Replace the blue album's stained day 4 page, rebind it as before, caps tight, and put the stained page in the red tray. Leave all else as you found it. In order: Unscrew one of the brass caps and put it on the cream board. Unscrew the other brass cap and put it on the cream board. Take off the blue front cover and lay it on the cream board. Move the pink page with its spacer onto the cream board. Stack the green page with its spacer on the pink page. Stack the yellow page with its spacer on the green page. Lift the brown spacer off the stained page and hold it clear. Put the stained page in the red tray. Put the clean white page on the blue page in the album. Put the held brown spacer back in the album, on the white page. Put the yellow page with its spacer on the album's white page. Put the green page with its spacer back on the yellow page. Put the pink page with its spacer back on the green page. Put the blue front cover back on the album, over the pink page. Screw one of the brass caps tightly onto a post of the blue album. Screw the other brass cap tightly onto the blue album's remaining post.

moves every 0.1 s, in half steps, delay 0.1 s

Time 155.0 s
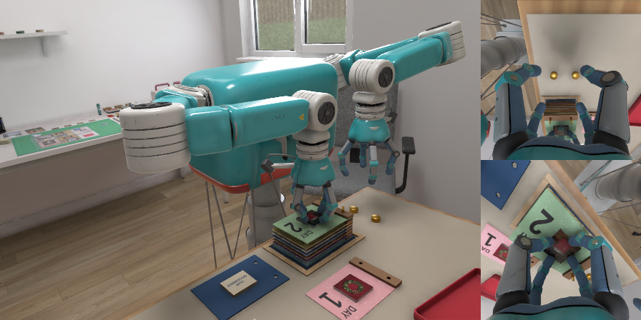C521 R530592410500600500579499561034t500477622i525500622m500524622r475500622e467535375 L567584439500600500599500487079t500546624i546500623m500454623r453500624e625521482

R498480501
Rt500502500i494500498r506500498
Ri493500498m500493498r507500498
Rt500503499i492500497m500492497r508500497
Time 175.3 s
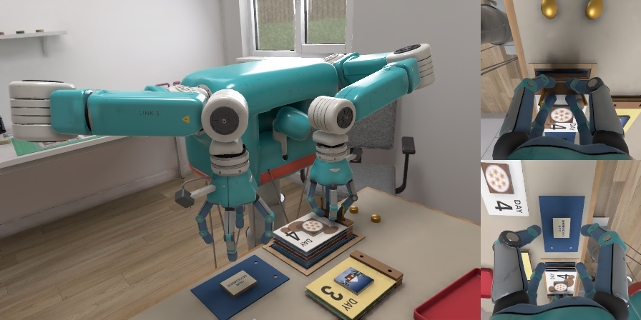C521 R492584381500600500513500599080t500453623i547500623m500547623r453500623e421525390 L542598421500600500599500488025t500519622i520500623m500481623r481500622e598531464

L501460502t500496498i491500496m500509496r507500497
L499454503t500495498i490500496m500510496r508500497
L498456501t500494497i488500495m500512495r509500496
L498466501t500493497i488500494r510500495
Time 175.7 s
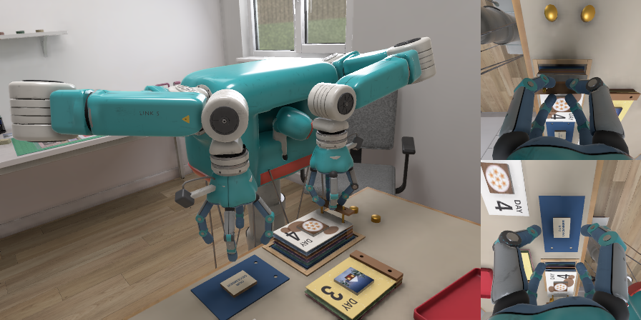C521 R492584381500600500513500599080t500453623i547500623m500547623r453500623e421525390 L542590421500600500599500488025t500519622i520500623m500481622r481500622e599527464

L498480501
L501492502
hold
hold
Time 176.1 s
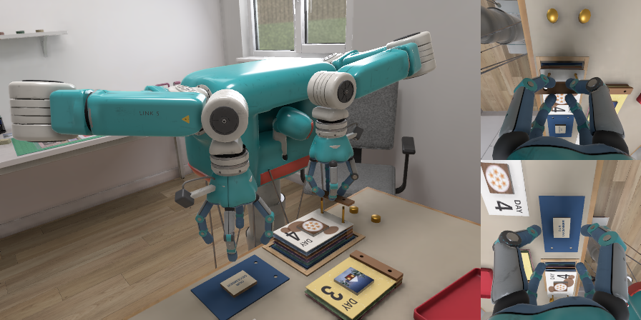C521 R492584381500600500513500599080t500453623i547500623m500547623r453500623e421525390 L542586421500600500599500488025t500519622i520500623m500481623r482500622e599524465

Rt500504500i496500500m500496500r504500500 L511494510
R498494501t500512500i488500500m500488500r512500500 L528490522
R501494502 L553488541
Rt500504499i494500499m500494499r506500499 L572490554
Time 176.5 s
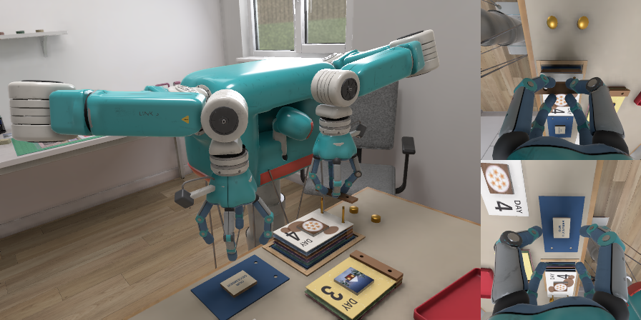C521 R492584381500600501513500599072t500458623i543500624m500543623r457500623e421525390 L545585423500600500599500488025t500519622i520500623m500481623r482500622e602523466

Rt500503500i497500500m500497500r503500500 L580494561
R501498502t500503499i496500499m500496499r504500499 L579496560
R510498511499506498500t500508499i491500498m500491498r509500498 L560498547
R523498520499516498500t500501500i497500500m500497500r503500500 L536498529
